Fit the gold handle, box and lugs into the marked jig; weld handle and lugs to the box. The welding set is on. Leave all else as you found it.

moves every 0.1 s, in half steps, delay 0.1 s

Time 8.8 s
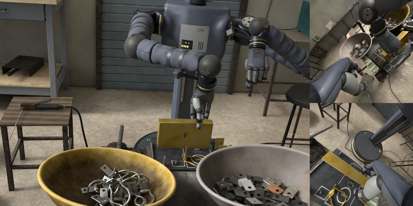C524 R543641521503591459493541591039t515518625i521572626m504572625r488573622l472590609e487587566 L590612544500600500515500599012t515472624i515435625m506457574r490460566l478461560e662604578

Rt500505500i500494500m500495500r500495500
Rt500505500i500494500m500495500r500495500
Rt500505500i500494500m500495500r500495500
Rt500505500i500494500m500495500r500495500
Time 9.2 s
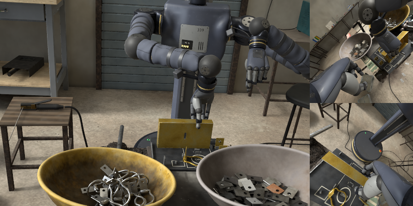C524 R543641521503591459493541591026t515524625i521564626m504565626r488566622l472590609e487587566 L590612544500600500515500599012t515472624i515435625m506457574r490460566l478461560e662604578

Rt500505500i500494500m500495500r500495500
Rt500505500i500494500m500494500r500495500
Rt500505500i500494500m500494500r500494500
Rt500501499i500499499m500494499r500494500
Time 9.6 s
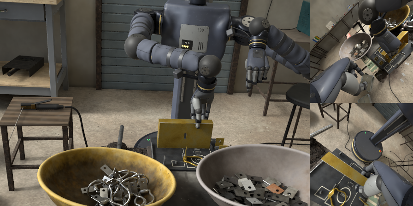C524 R543641521503591459493541591014t515530625i521558626m504559626r488560622l472590609e487587566 L590612544500600500515500599012t515472624i515435625m506457574r490460566l478461560e662604578

Rm500494500r500494500
Rt500510497i500493498m500499499r500492500
Rt502523493i499486496m500497498l500499500
Rt504534486i498480492m500494496r501495497
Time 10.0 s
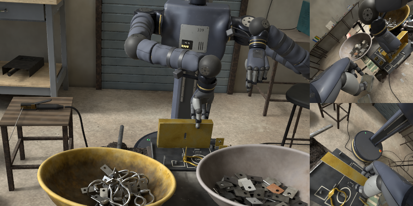C524 R543641521503591459493541591008t515531624i521556625m504552625r488552622l472590609e487587566 L590612544500600500515500599012t515472624i515435625m506457574r490460566l478461560e662604578

Rt505535483i498481491m500493496r501492496l500498501
Ri496484492r501494497l500497501
Ri495488494r501495498
Rt503535484l501500500
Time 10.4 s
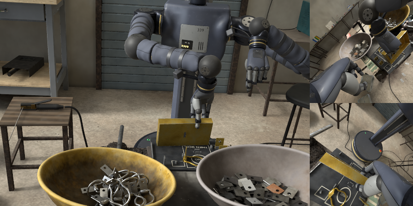C524 R543641521503591459493541591002t516533624i523549624m503551624r488550622l472587610e487588566 L590612544500600500515500599012t515472624i515435625m506457574r490460566l478461560e662604578

Ri496487494l501500500
hold
Rl500501500
hold
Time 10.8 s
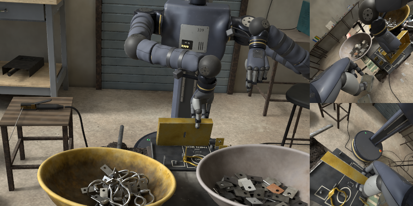C524 R543641521503591459493541591002t516534624i520551624m503551624r488549621l473587610e487588566 L590612544500600500515500599012t515472624i515435625m506457574r490460566l478461560e662604578

hold
hold
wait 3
R500492502
R500486502m501493496
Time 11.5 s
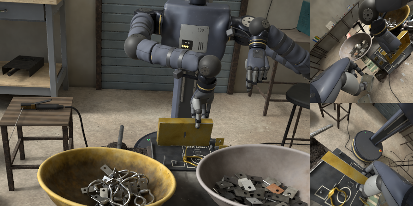C524 R543641521503591459493541591002t515534624i520551624m503551623r488549621l472588610e487587566 L590612544500600500515500599012t515472624i515435625m506457574r490460566l478461560e662604578

R500476500
R498468500
R494454503
R489444505500502502500
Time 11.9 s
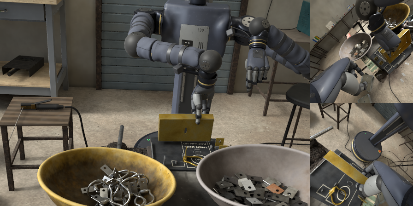C524 R543636521503591459493541591002t516534624i520551624m503551623r488548621l472588610e487586566 L590612544500600500515500599012t515472624i515435625m506457574r490460566l478461560e662604578

R478440515498508500500e470460501 Le500498500
R466444524498514498500e447448508
R452452536497524494500e423462515
R441460545497534492500e406484523 L498498500
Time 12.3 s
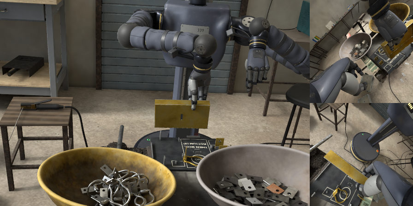C524 R536623525501590457504543590002t516534624i520551624m503551623r488547621l472588610e475576567 L590612544500600500515500599012t515472624i515435625m506457574r490460566l478461560e662604578

R430470554497546490500t501534484r500498499e389498535 L491498493502496502500
R422480561497554488500e384504545 L483498488502492502500e481492478
R422488561500558486500e386510555 L467498476504486504500e469482461
R426490559502560484500e394508562 L454496465507478505500e458468450
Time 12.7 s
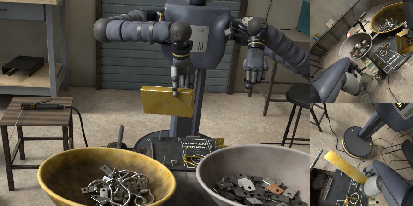C524 R522619536493589456535544583002t516534624i520551624m503551623r488548621l472588610e457576573 L587611542499600501511499599012t515472624i515435625m506457574r490460566l478461560e661603576

R432494554504560485500e407520563 L438498453509470507500e447460442
R437496549506560485500 L427500446509464507500e434452437
R440498543508560485500i500486494m501492496 L421506441509462507500e427444440
R444498537511560487500 L419512443509460505500e423446446
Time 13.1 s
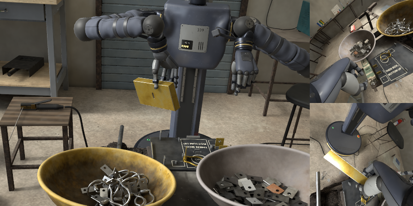C524 R507618548486592463572535559002t516534624i520551624m503551623r488548621l472588610e437579587 L573611531493599507488492599012t515472624i515435626m506457574r490460566l478461560e649595564

R449498532513560486500 L421520445506458503500e416448453
R453500528515560486500t501534484i497488495 L424528448502458502500e415446461
R454502523515558486500e474498537 L430534452500458500500e416448469
R456502521515558486500 L435536455498458500500e413452476
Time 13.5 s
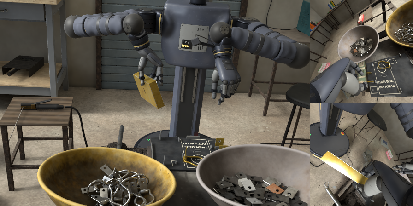C524 R496618555482596479594523524003t516534624i523551624m503551623r488549621l472588610e424581602 L556616520489599509459487590012t515472624i515435626m506456574r490460566l478461560e631583553

R458500517517560486500 L441538460496458498500e411462482
R461498512517560488500 L448536464494460499500e414468488
R465500508517558488500 L456538467492460499500e419480493
R466498504517558488500 L462534468490458499500e423500497
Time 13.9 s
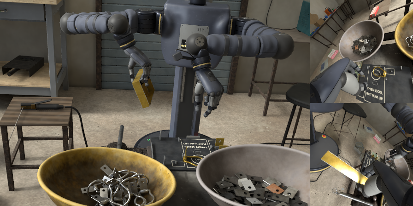C524 R487619559486599498598513483003t516534624i523551624m503551623r488549621l472588610e417581615 L544625511488599502433490574012t515472624i515435626m506456574r490460566l478461560e613575549

R468498504519558490500i497486494m502491495r500496498 L467530472488460497500e423518499
R468498502519558492500 L471528475488460497500e432518504
R472496497519558492500 L478530480490464499500
R471492493519560494500m500493497r501495497 L482534482490468501500
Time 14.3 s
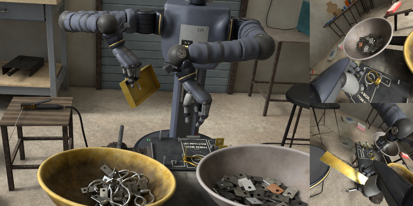C524 R481619560497599515582511445002t516533624i525551624m505550622r487549621l472588610e413581624 L537631504491599491414496551012t515472624i515435626m506457574r490460566l478461560e596576549

R475490491519560494500 L486540485492474501500
R477490491520558496500 L491544489494482501500
R477488489520558498500 L495542494496490500500
R478484486520560498500 L498540498496496500500
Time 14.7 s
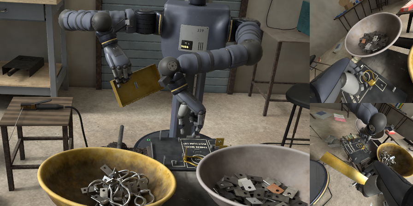C524 R475616558512595529547521414002t516533624i525551624m504551622r487549621l472588610e412580628 L534641501492598484406498535012t515472624i515435626m506457574r490460566l478461560e586584551

R480482486518560498500 L500530498498498500500
R484482484516556500500 L500520498
R486484485514548500500
R489486489510540501500
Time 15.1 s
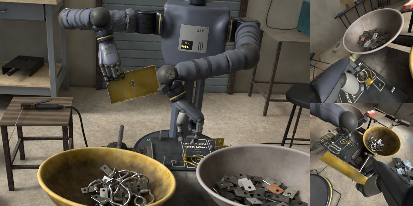C524 R472613555524591533513531406002t516533624i525551624m504551622r487549621l472588610e412579628 L534646501493598484406499534012t515472624i515435626m506456574r490460566l478461560e585586551

R493488491506530501500
R495490494504520502500
Ri495486494
hold
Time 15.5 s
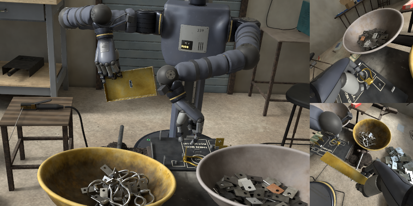C524 R471611553529590532494535407002t516533624i525551624m504551622r487549621l472588610e413578626 L534646501492598483406499534012t515472624i515435626m506457574r490460566l478461560e585587551

hold
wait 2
R502498502
hold
hold
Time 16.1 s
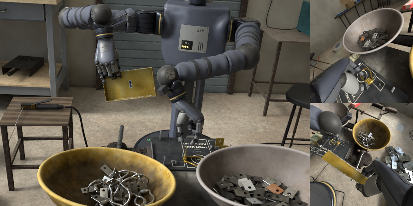C524 R471611554529590532494535407003t516534624i523552625m504551623r487548620l472588610e413578626 L534646500492598484406499534012t515472624i515435626m506456574r490460566l478461560e585586551

hold
L500506500
L498512500
L498520500498500498500
L498526498496498498500e491530505
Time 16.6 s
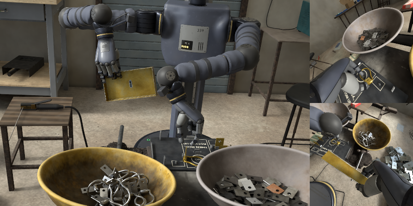C524 R471611554529590532494535407003t516534624i523552625m504551623r487548620l472588610e413578626 L534647500492598484406498534012t515472624i515435626m506456574r490460566l478461560e585587551

L498530498
L500528498
L500524496498500500500
L498520498
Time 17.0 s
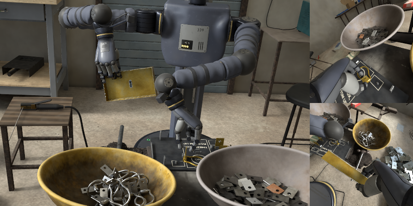C524 R471611554529590532494535407003t516534624i523552625m504551623r487548620l472588610e413578626 L533653500493598482406500533012t515472624i515435626m506456574r490460566l478461560e583592552

L500514498
L500508498
L500504500
hold
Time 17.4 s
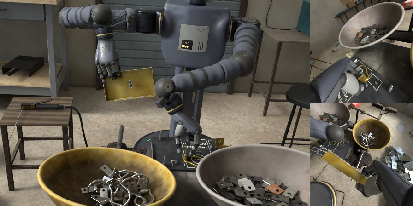C524 R471611554529590532494535407003t516534624i523552625m504551623r487548620l472588610e413578626 L533656499493598481406500533012t515472624i515435626m506456574r490460566l478461560e582594553

hold
hold
Ri497484493r501495498 Lt500495500i500505500
hold
Lt500495500i500506500
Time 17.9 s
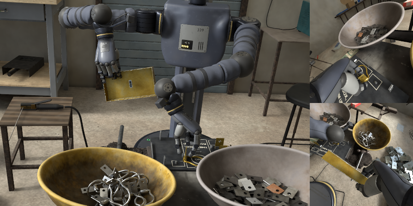C524 R471611554529590532494535407002t516534624i521552625m504550623r488547620l472588610e413578626 L533657499493598481406500533010t515471624i515436626m506457574r490460566l478461560e582595553

Rt500534483i501487495m501493496r501498499 Lt500496500i501506500
Lt500496500i501506500
Lt500496500i501506500
Ri501485494m500494497r500499499 Lt500496500i501506499
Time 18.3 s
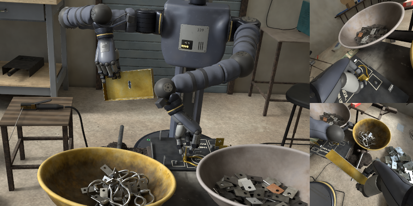C524 R471611554529590532494535407003t516534624i519553625m505550622r488546619l472588610e413578626 L533657499493598481406500533000t515465624i516444626m506457574r490460566l478461560e582595553

Lt500496500i500504499
Lt500498499i500503499
Lt500493497i501508497m500500498r500500499l501500499
Lt501488496i502514495m500500497r500500497l501500497
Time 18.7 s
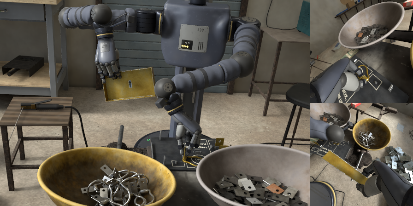C524 R471611554529590532494535407003t515534624i521552625m506551622r488547620l472588610e413578626 L533657499493598481406500533000t515463625i516447626m506457574r490460566l478461560e582595553

Lt502486495i503515494m500500497
Lt502487495m500500497r500500497l501500497
Lm500500497r500500497
Lm500500497r500500497l500500498
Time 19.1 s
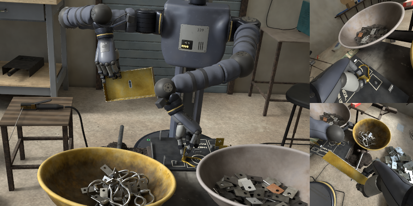C524 R471611554529590532494535407003t515534624i521552625m506551622r488548620l472588610e413578626 L533657499493598481406500533000t516462624i519449625m506456571r490460563l479461557e582595553

Lm500500497r500500497l500500498
Rt502535483i499484493r500499499
L500496500m500500497r500499497l500499498
L500492500
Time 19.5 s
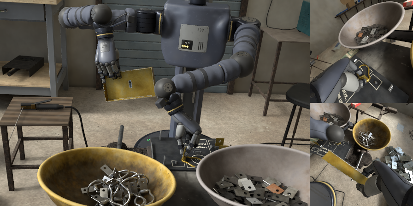C524 R471611554529590532494535407003t515533624i523552625m506551622r488549620l472588610e413578626 L533657499493598481406500533000t516462624i519449625m506456567r490460559l479461554e582594553

L500480500m500500497l500499498
Rt503535483i495484493m499494498 L500466500
L500452500500502500500m500499498r499499499l500499499
L502442500500506500500
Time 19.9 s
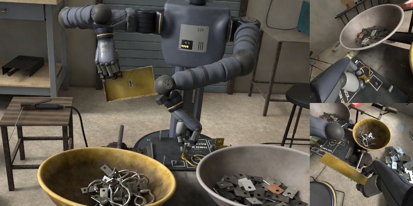C524 R471611554529590532494535407003t514533624i523551625m505551622r488549620l472588610e413578626 L533653499493598481406500533000t516462624i519449625m506456563r490459557l478459552e583593552

Rt504535483i500485494m500493497 L504440500500512500500e525460491
L506444501500520500500t502487496r500498499
Ri500485493r500500501 L508456501500528498500
Ri498483492r500501501 L512474499498534498500
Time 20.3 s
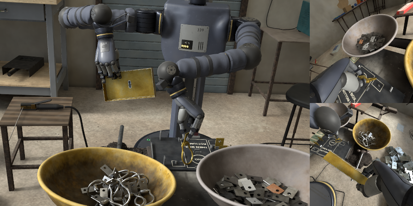C524 R471611554529590532494535407003t514533624i521553625m504551622r488548619l472588610e413578626 L533641499492598482409500542000t515461623i519449625m506455562r490458556l478459551e587585550

L516490496498538500500
Ri499486494r500499500 L520498498500538500500
L520500500500538500500t504487495
L518500500500538500500e554488498
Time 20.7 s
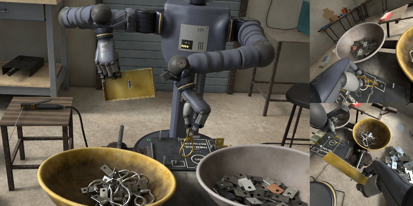C524 R471611554529590532494535407003t514534624i522551625m504551622r488548620l472588610e413578626 L536637499488598484423501564000t515461624i519449626m506455562r490457556l478459551e599582549

Ri497485494r501498499 L518498498498538500500
L520498498498538500500
L520500498500538500500
Rt505535483i503486495 L518500498500538498500
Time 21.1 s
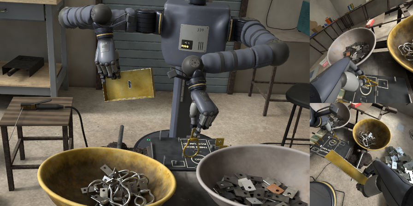C524 R471611554529590532494535407003t515534624i516553625m504551623r489547619l472588610e413578626 L541637499484598487448502585000t515461624i519449626m506455562r490457556l478459551e614581549

L518500498500538498500t505488496
Rt504535483i502485494r499500500 L518500498498538500500e553496510
Ri501483492 L518502498498536500500e550496510
L518504500500534500500e546498511
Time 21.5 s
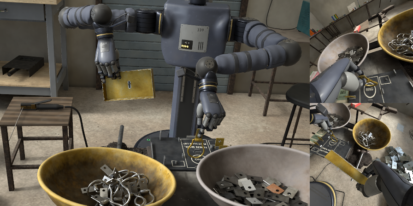C524 R471611554529590532494535407003t515534624i519554626m504551622r489547619l472588610e413577626 L544638498482598491470503595000t516461624i519449626m506455562r490457556l478459551e622580551

L513510505500526500500e535502510
Ri496486494r501497499 L508516513500518500500
L503520528500510500500
L502520538
